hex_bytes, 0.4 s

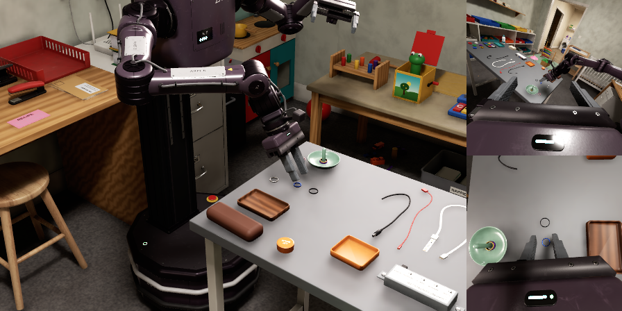R 149 828 1311, 41 85 -31, -60 0 -80, 32. L 278 559 1696, -19 17 -97, -96 -25 15, 110. Camera 1666, -1 51 86, 100 3 0

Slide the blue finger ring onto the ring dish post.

7FB8127FA800800800B668008008017FF800800000
